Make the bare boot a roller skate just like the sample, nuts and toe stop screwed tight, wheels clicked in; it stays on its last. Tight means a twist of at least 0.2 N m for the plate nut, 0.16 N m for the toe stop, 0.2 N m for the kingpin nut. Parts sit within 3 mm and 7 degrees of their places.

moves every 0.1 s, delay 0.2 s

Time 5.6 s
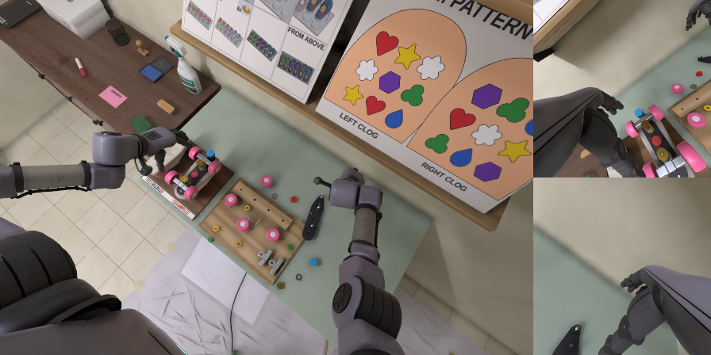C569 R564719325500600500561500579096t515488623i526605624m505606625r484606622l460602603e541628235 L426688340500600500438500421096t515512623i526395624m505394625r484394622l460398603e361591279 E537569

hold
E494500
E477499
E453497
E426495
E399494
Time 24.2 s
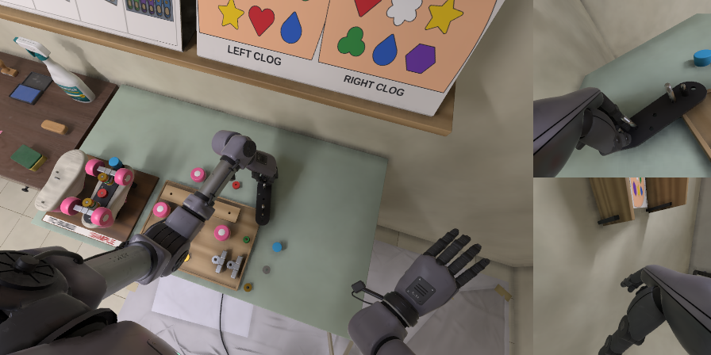C568 R590642263582544537518420557096t515488623i526605624m505606625r484606622l460602603e512647156 L496711330498600491400499506003t515462624i521444625m505445625r488459558l473461553e441649267 E533569

L500490500t503477491r500499499l500499499
L500484500t503477490i499514494r500499499l500499499
L500479500t503476490m500511494
L500476500t503475489i499515494m500512494
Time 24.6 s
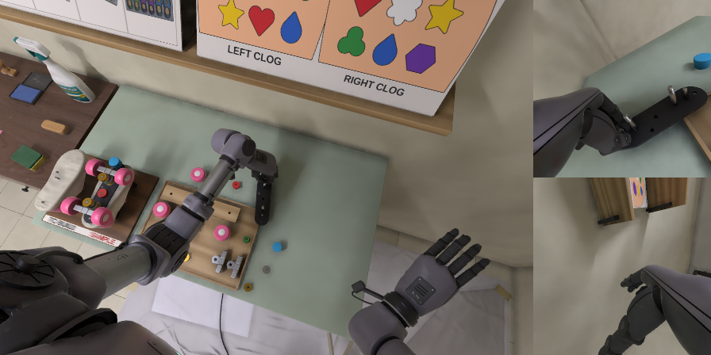C568 R590642263582544537518420557096t515488623i526605624m505606625r484606622l460602603e512647156 L496707330498600491400499506003t515462624i521444626m505445625r488457556l472460551e441649267 E533569

L500477500
L500481500
L501486500
L500493500
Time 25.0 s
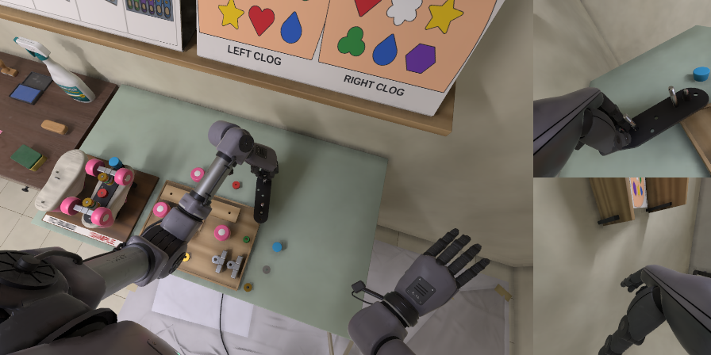C568 R590642263582544537518420557096t515488623i526605624m505606625r484606622l460602603e512647156 L496697330498600492400499506003t515462624i521444626m505445625r488457556l472460551e440649266 E533569

L500498500
hold
hold
B498501500
B491505500
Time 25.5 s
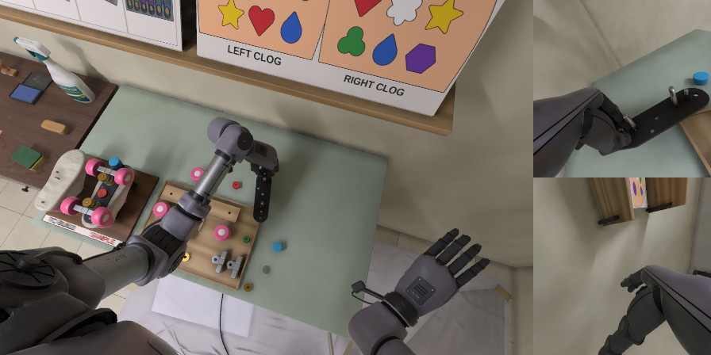C568 R590642263582544537518420557096t515488623i526605624m505606625r484606622l460602603e512647156 L496696330498600491400499506003t515462624i521444626m505445625r488457556l472460551e440649266 E533569

B481512500
B471518499
B462523499
B454528499
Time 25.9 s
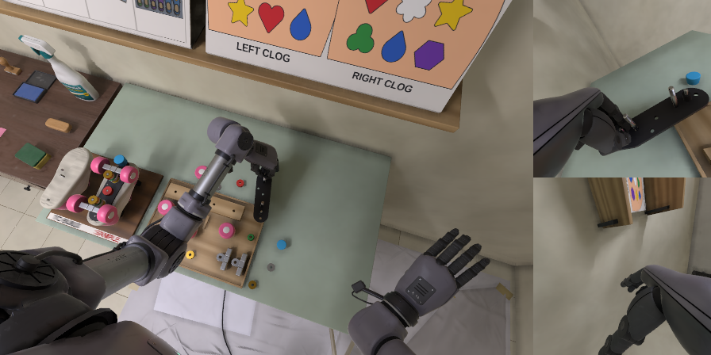C569 R593646260582544537518420557096t515488623i526605624m505606625r484606622l460602603e515650152 L499699326498600491400499506003t515462624i521444626m505445625r488457556l472460551e442653262 E533569

B449531499
B447532499
B446533499
B448532499
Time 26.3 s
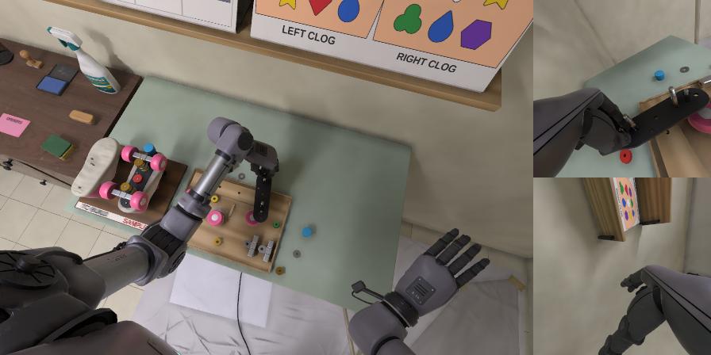C569 R585642256582544537518420557096t515488623i526605624m505606625r484606622l460602603e507646149 L491695323498600491400499506003t515462624i521444626m505445625r488457556l472460551e434648259 E533569

B451529500
B456526500
B464522499
B473517499
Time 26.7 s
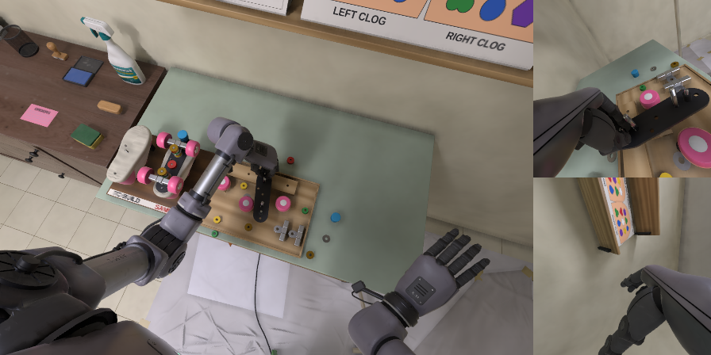C569 R589642259581544537517420557096t515488623i526605624m505606625r484606622l460602603e512646151 L494695325498600491400499505003t515462624i521444626m505445625r488457556l472460551e438649261 E533569

B484510500
hold
hold
hold
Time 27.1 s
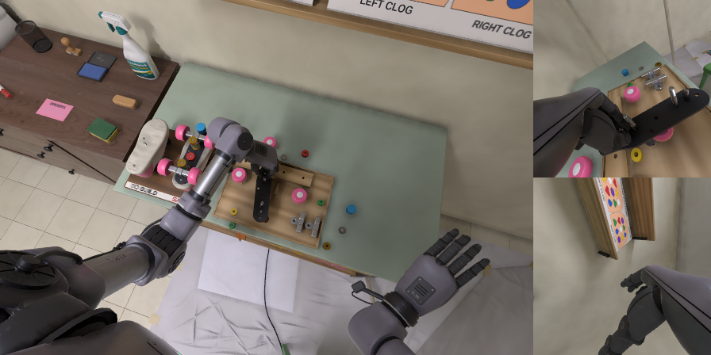C569 R592644259582544537518420557096t515488623i526605624m505606625r484606622l460602603e515648152 L498697326498600491400499506003t515462624i521444626m505445625r488457556l472460551e442651263 E533569

hold
hold
hold
hold
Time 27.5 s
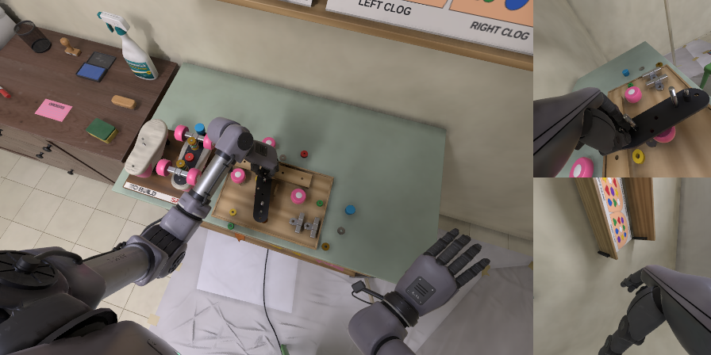C570 R591642259582544537518420557096t515488623i526605624m505606625r484606622l460602603e513647152 L497696326498600491400499506003t515462624i521444626m505445625r488457556l472460551e440649262 E533569

L495494502
L489487505500501500500
L481479508500502500500
L475473510500503500500
L469466513500503500500
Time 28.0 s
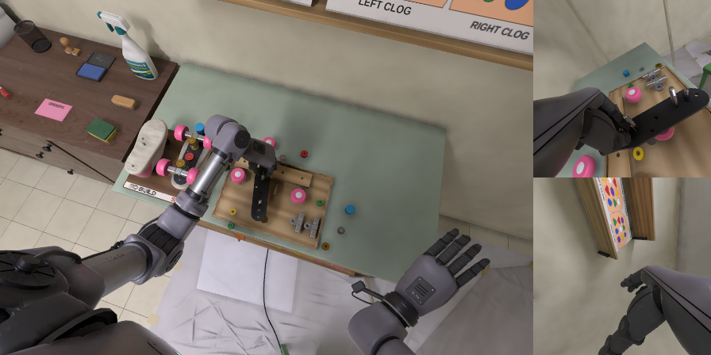C569 R593644259582544537518420557096t515488623i526605624m505606625r484606622l460602603e515648152 L495694328498600492400499507003t515462624i521444626m505445625r488457556l472460551e437650265 E533569

L464459516499503500500
L461457517499504500500
L458458518500504499500
L454466519500504499500
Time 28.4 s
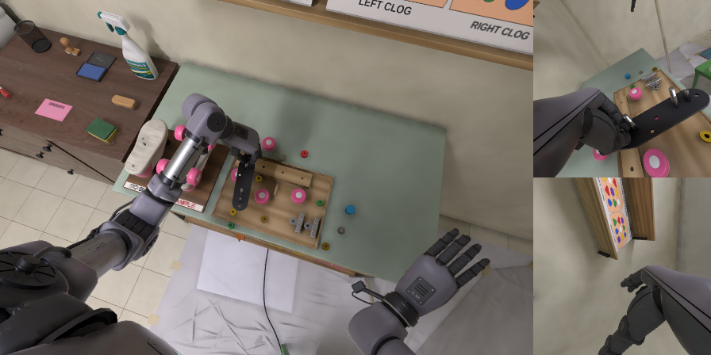C569 R593644259582544537518420557096t515488623i526605624m505606625r484606622l460602603e515648152 L481678334498600492401499512002t515462624i521444626m505445625r488457556l472460551e418644276 E533569

L450477520499504500500
L446487523499504500500
L443495525500504499500
L444499524500504499500t504476490m500513493
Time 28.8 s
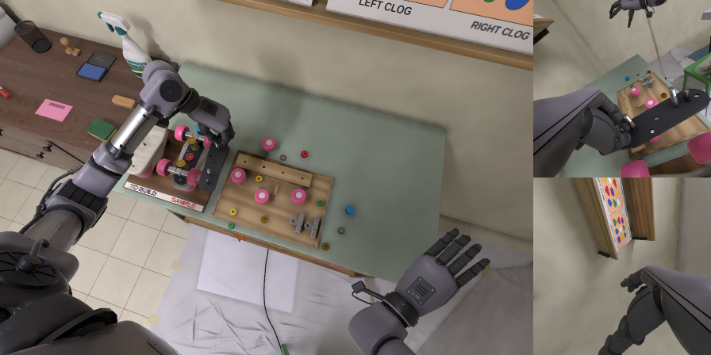C569 R593644259582544537518420557096t515488623i526605624m505606625r484606622l460602603e515648152 L460665342498600493402499519002t515462624i521444626m505445625r488457556l472460551e394626286 E533569

L445500523500503500500
L446503523500503500500
L447507522500504500500
L454510519
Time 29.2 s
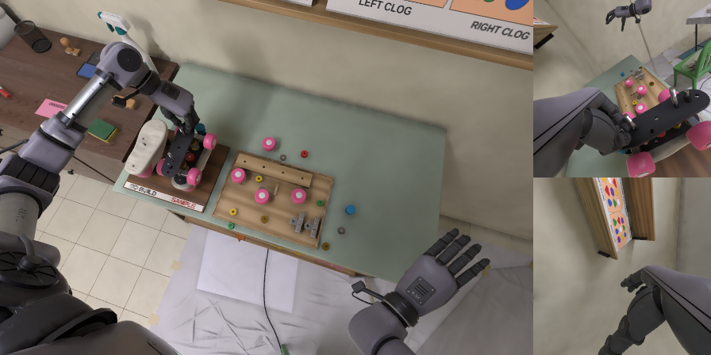C569 R593644259582544537518420557096t515488623i526605624m505606625r484606622l460602603e515648152 L436665353498600493403500524002t515462624i521444626m505445625r488457556l472460551e385613291 E533569

L464512515500503501500
L475511510
L486508506
L493505503500501501500
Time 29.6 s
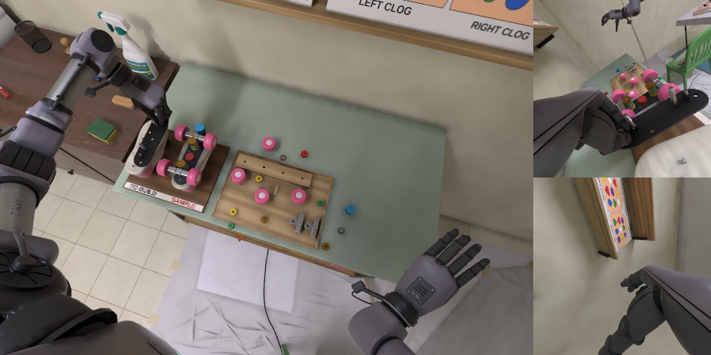C569 R593644259582544537518420557096t515488623i526605624m505606625r484606622l460602603e515648152 L417669360499600493404501528002t515462624i521444626m505445625r488457556l472460551e389612295 E533569

hold
hold
hold
L494502501500500499500
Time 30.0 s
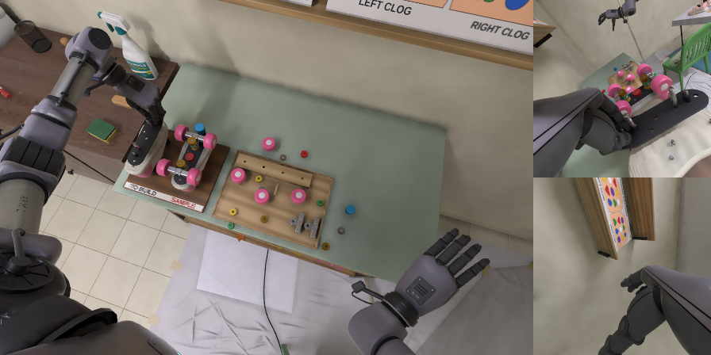C569 R593644259582544537518420557096t515488623i526605624m505606625r484606622l460602603e515648152 L414671361498600493404500530002t515462624i521444626m505445625r488457556l472460551e391613296 E533569

L487505504499499497500
L482509505498499496500
L482514505498500496500
L488515503499500497500
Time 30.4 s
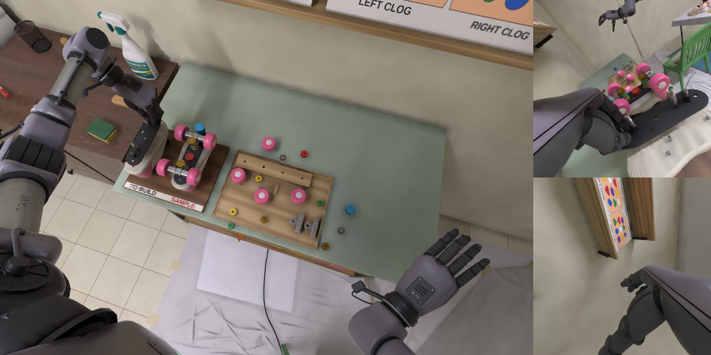C569 R593644259582544537518420557096t515488623i526605624m505606625r484606622l460602603e515648152 L410673362501600492404503529002t515462624i521444626m505445625r488457556l472460551e393612299 E533569

L496513501
L499507500
hold
hold
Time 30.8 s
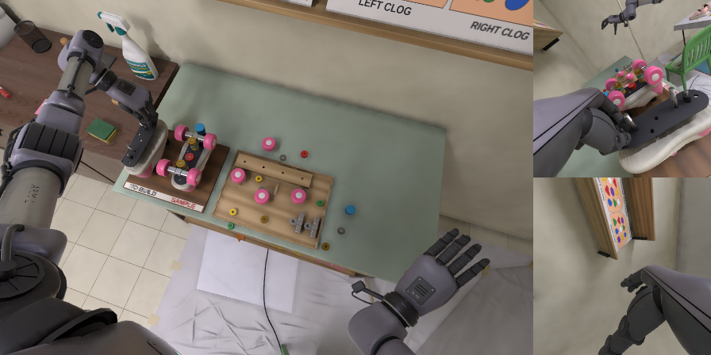C570 R591642259582544537518420557096t515488623i526605624m505606625r484606622l460602603e513647152 L405677363505599490404508528002t515462624i521444626m505445625r488457556l472460551e398610303 E533569

L500500500499500500500
L503500499 B500502500
L507500499 B499505500
L508499498 B498509500
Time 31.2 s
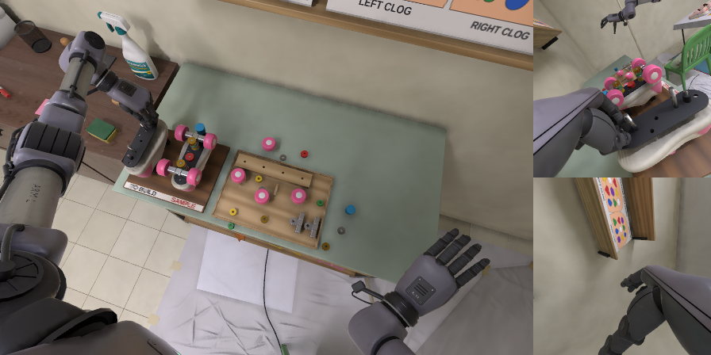C569 R593644259582544537518420557096t515488623i526605624m505606625r484606622l460602603e514648152 L407679363505599490404508529002t515462624i521444626m505445625r488457556l472460551e400612304 E533569

L509499497 B497511500
L509499497 B497511500
L508500497 B498508500
L505500498 B499505500
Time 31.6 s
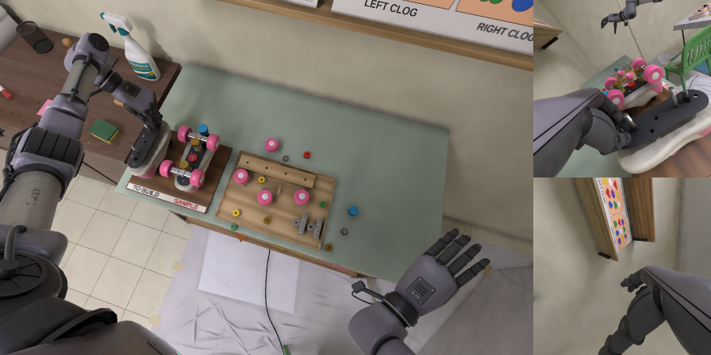C569 R588640261582544536518420557096t515488623i526605624m505606625r484606622l460602603e509645155 L407675365505599490405508529002t515462624i521444626m505445625r488457556l472460551e393610304 E533569

L503500499
hold
hold
L500500500
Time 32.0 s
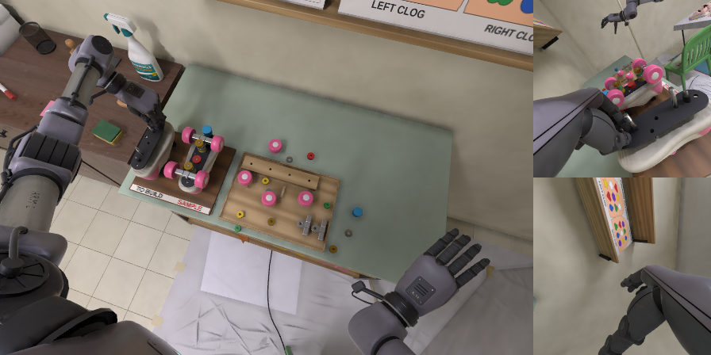C569 R592640260582544536518420557096t515488623i526605624m505606625r484606622l460602603e514644153 L412675362505599490405508529002t515462624i521444626m505445625r488457556l472460551e396611301 E533569

L500502500499500499500
L500504499499500498500
L500505499
L500505500
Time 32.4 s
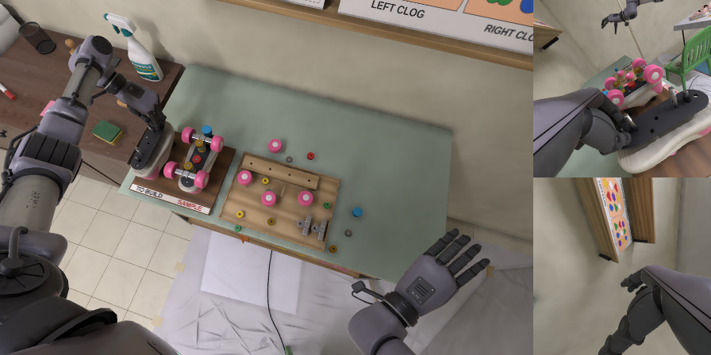C569 R592640260582544536518420557096t515488623i526605624m505606625r484606622l460602603e514644153 L412675362506599489405509529002t515462624i521444626m505445625r488457556l472460551e397611301 E533569

L500505501
L500504501
L500504500
L500505500
